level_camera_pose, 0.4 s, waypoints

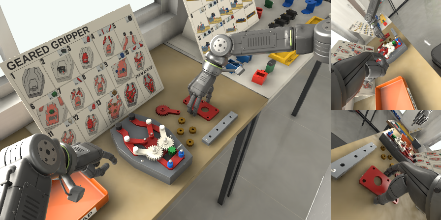R 125 689 683, 0 100 0, -68 0 -73, 68, tips 12 -1 105, 20 80 106, 6 80 105, -9 36 47, -18 35 43. L -144 564 340, 0 100 0, -51 0 -86, 0, tips 27 -65 79, 24 -92 102, 4 -33 53, -8 -32 49, -19 -32 46. Base. Camera 701, 1 72 69, 100 -1 0
R531672421500600500432500427068t500500500i500500500m500500500r500500500l500500500 L464641335500600500449500414000t500500500i500500500m500500500r500500500l500500500 B500500500

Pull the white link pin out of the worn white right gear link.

R527665416500600500431500428068r501498504l500499504 Li500501500l500500501
